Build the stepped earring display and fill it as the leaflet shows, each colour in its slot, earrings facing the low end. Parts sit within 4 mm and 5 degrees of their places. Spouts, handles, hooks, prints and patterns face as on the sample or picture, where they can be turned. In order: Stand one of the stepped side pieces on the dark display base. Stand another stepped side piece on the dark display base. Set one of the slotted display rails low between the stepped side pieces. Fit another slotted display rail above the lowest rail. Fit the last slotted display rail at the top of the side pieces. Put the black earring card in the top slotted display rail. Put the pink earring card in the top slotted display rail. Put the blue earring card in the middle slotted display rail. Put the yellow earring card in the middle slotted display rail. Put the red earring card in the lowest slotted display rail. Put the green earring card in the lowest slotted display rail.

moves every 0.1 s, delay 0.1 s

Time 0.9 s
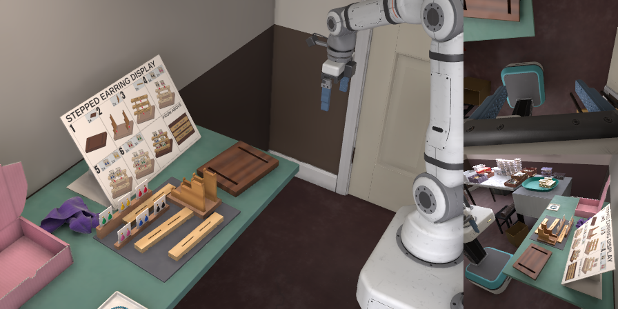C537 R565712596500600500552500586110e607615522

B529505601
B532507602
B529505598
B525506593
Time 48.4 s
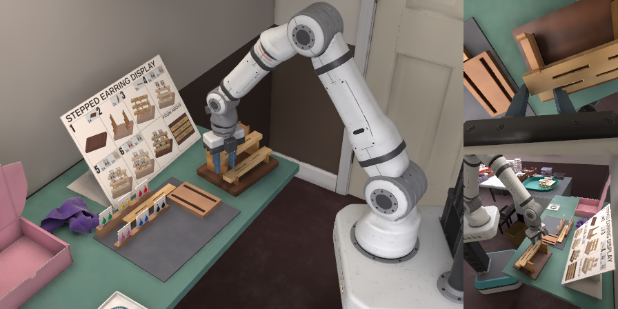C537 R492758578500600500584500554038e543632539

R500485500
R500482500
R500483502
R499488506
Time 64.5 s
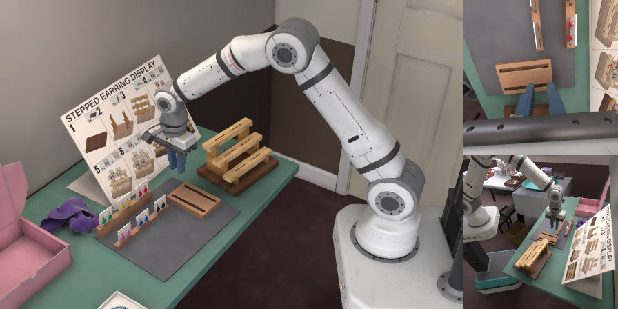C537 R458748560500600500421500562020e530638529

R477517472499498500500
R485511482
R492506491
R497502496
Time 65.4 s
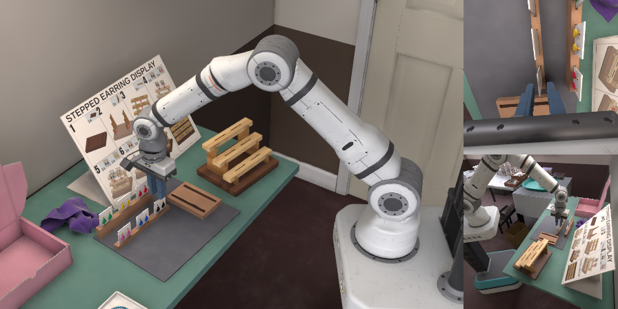C537 R448756546500600499420500560020e521645525

R500509500501499500500
R500512500
R501511500500500500480
R501507500
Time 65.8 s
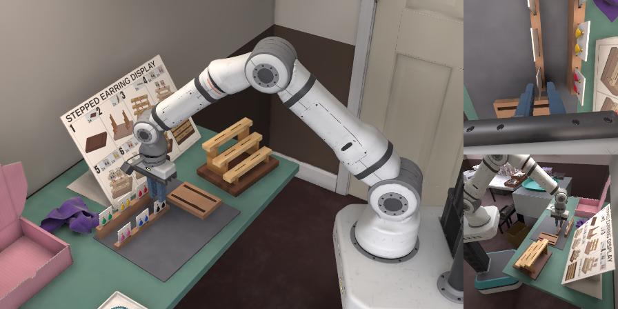C537 R448760546500600500419500559020e520646525

R500504500
hold
hold
hold
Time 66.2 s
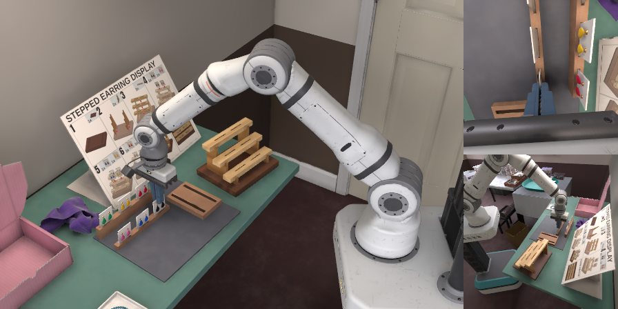C537 R448762546500600500419500559002e519647525

hold
R500491500
R501481501
R506473507
R511470514500501500500
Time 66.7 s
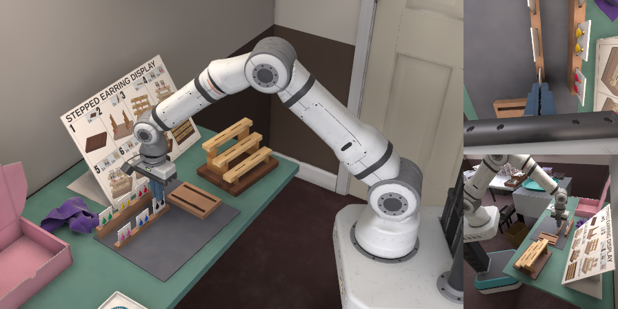C537 R448758546500600500419500559002e520645525

R516468520
R521467524499501499500
R525467529499502499500
R527468533500502499500
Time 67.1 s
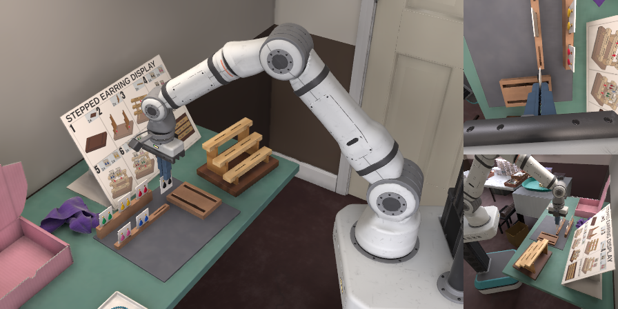C537 R454744554500600499420500560002e529638527

R529470535500502499500
R530474537500502499500
R531480539500502499500
R532485539500502499500
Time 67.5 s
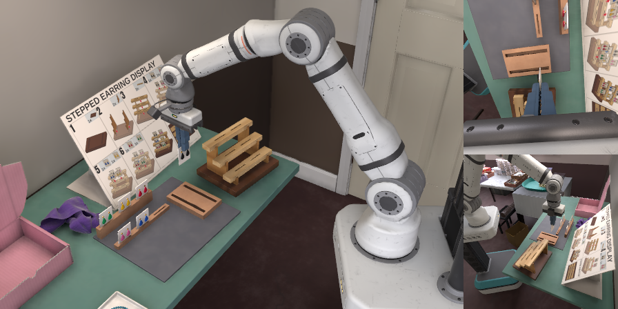C537 R466731570500600499422501563002e539632531

R532492538499503499500
R531500537
R528505534500502499500
R524507529
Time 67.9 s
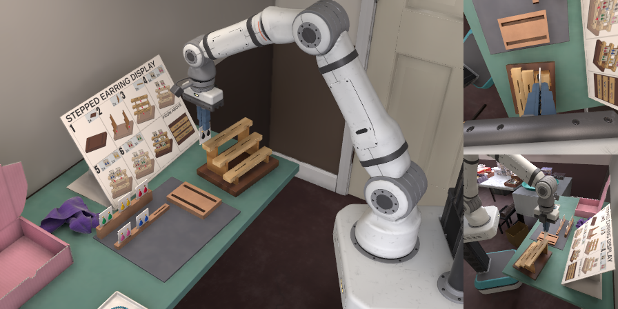C537 R480728586501600497424503565002e546630537

R518507521500501499500
R511507514
R505504507
hold
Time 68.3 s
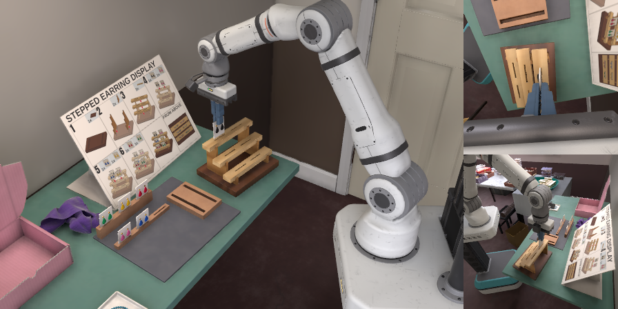C537 R488731596502600497425504567002e548631542

hold
hold
R500501499
R500502499500501500500
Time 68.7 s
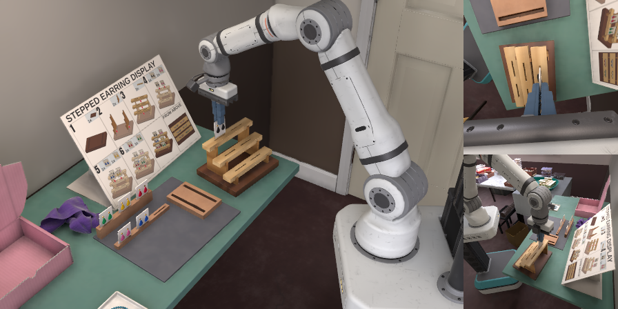C537 R488731597502600497425504567002e548631542

R500504500
R500505500
R500505500
R501505499
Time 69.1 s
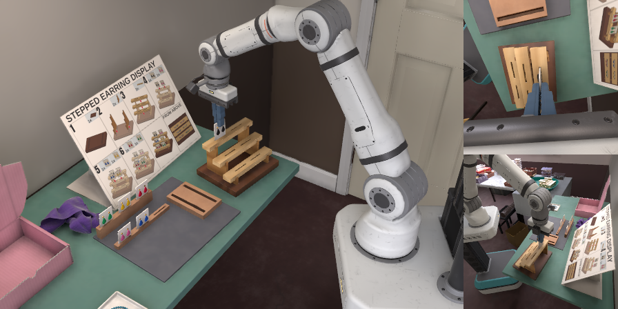C537 R488733597503600497426504567002e548632543

R501504499
R500503500
R500502500
hold
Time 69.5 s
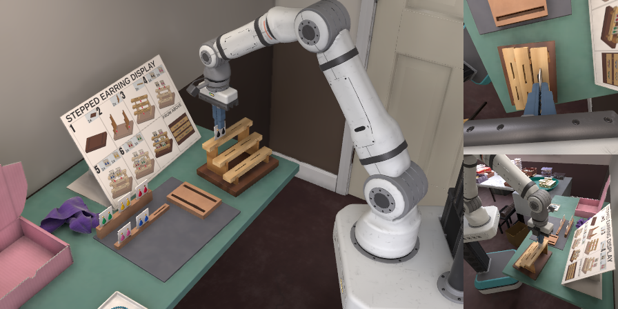C537 R489735597502600497426504567002e548632543

hold
R500501500500500500513
hold
hold
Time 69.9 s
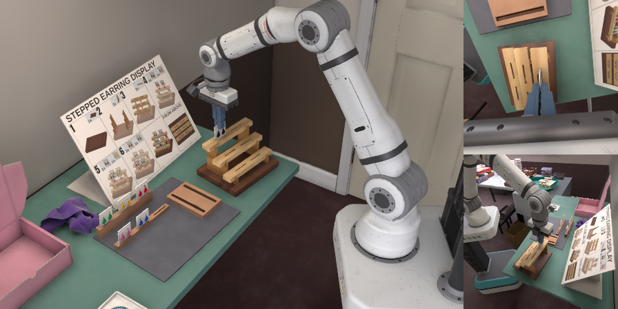C537 R489735597502600498426503567003e548632543

R500500500
hold
hold
R498495498500500500506
R495488494
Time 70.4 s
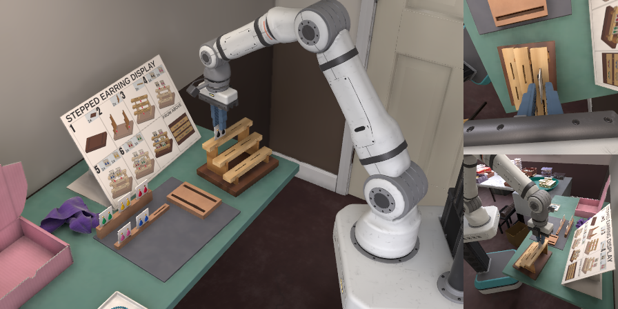C537 R489735596502600497426503567015e547632543

R490483487500499500500
R485483481
R480488475500499500500
R475494469500499501500
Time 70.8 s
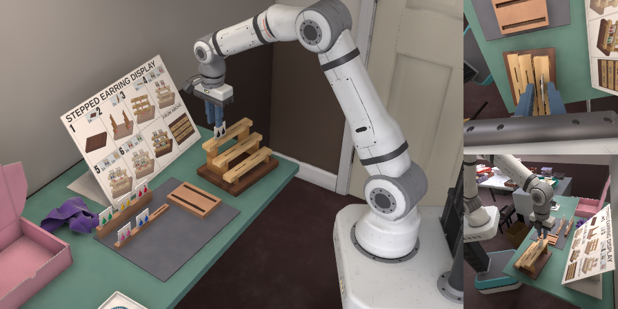C537 R485729591502600498426503567021e548630539

R471501464500499501500
R469507460500498500500
R467512459500498500500
R466515458500499501500
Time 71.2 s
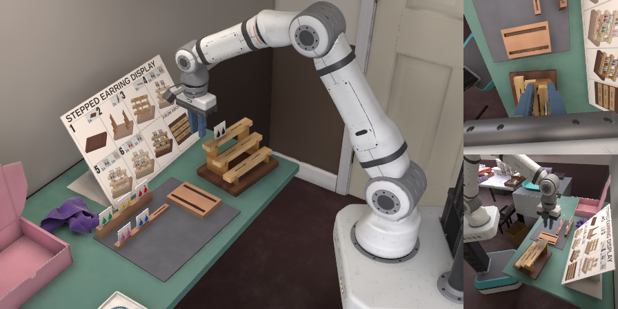C537 R473729576502600498424503565021e543630533

R466516458500499501500
R467517459500498501500
R467519459500498501500
R468520459
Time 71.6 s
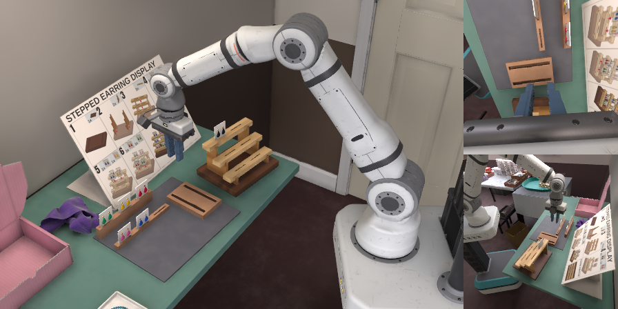C537 R458736558501600498423502563021e533634527

R467521459501499501500
R467522460501498501500
R468521461500498501500
R470520462
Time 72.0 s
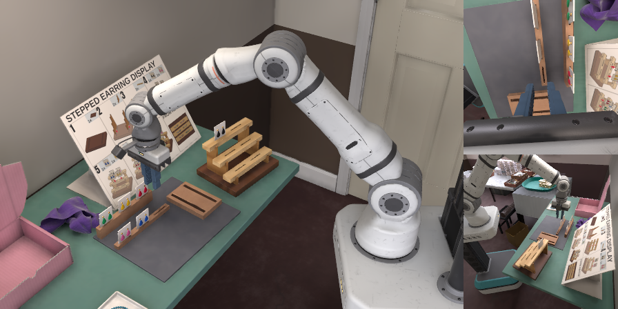C537 R444745540501600500421501562021e523642520

R472519464500499501500
R475518468
R480514475500499501500
R487509483
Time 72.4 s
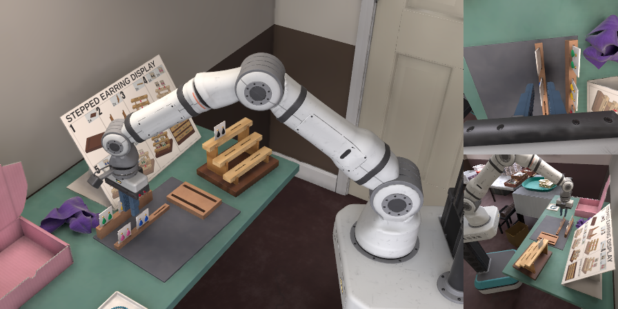C537 R432753524500600500420500560021e513651514

R493505490
hold
R499500500
R500499500500499500500
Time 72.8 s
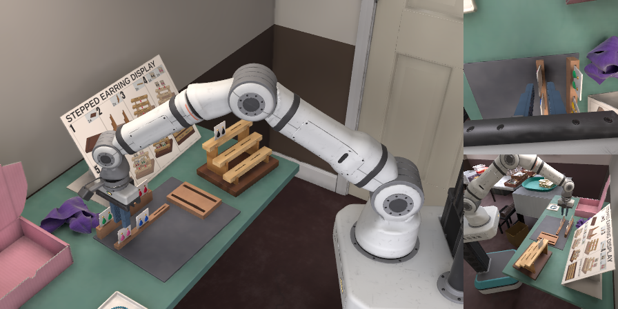C537 R428756519500600500420500560021e510655511

R500500500
hold
R501503500
R501507500
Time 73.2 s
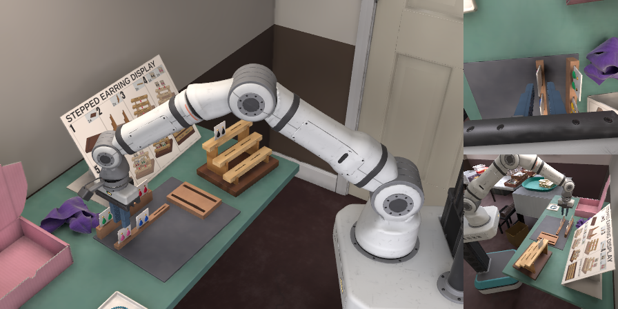C537 R428756519500600500419500559021e510655511

R500511500
R500512500
R500509500500500500479
R500505500
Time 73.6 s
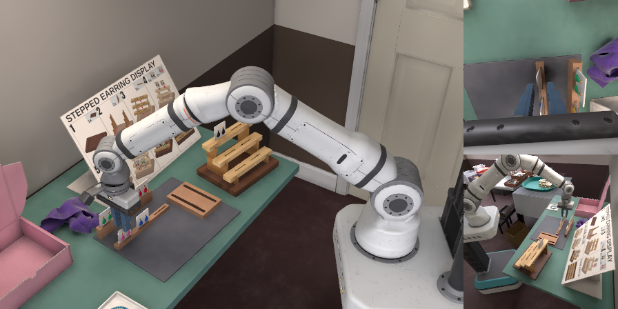C537 R428760519500600500419500559021e509657511

hold
hold
hold
hold
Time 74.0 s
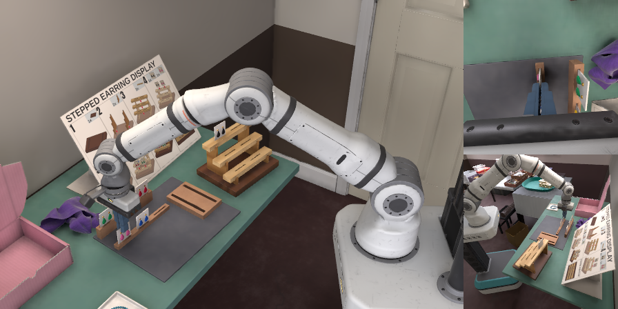C537 R428762519500600500419500559002e508657511

hold
hold
R501490500
R502479501
R509468503
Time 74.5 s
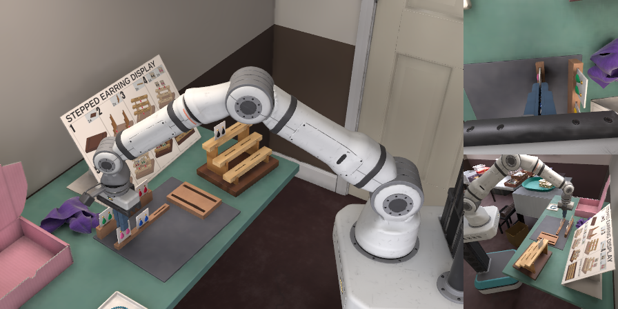C537 R428759519500600500419500559002e509656511

R518462506
R530461510500501500500
R539466514
R545473519499501499500
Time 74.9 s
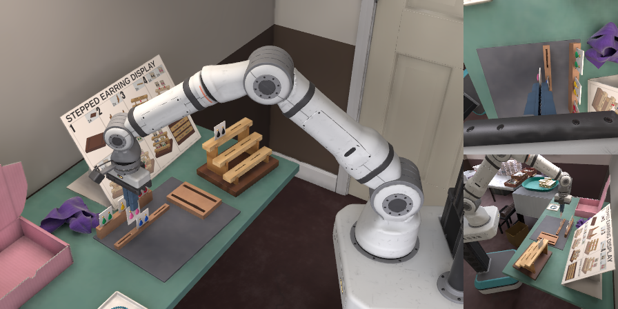C537 R438744523499600500420499560002e518645512

R547479522
R548483525500501499500
R548485528500502499500
R546488532
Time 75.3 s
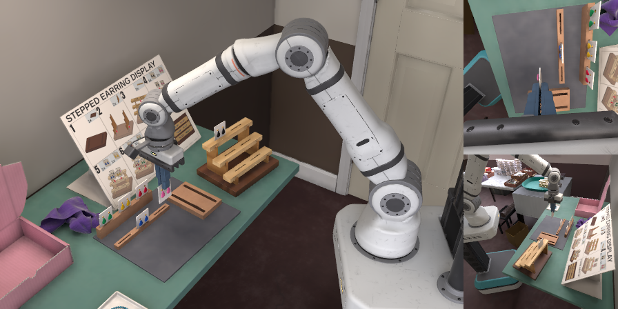C537 R458735533500600499421500561002e534631515

R544490535500501499500
R541492537500501499500
R539495540500501499500
R535496544500502499500
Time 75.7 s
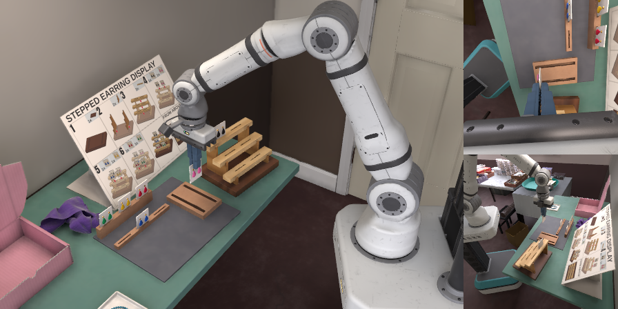C537 R476731548500600498422501563002e548624519

R532495546
R529495548501501499500
R526495550501501499500
R522495551500501499500
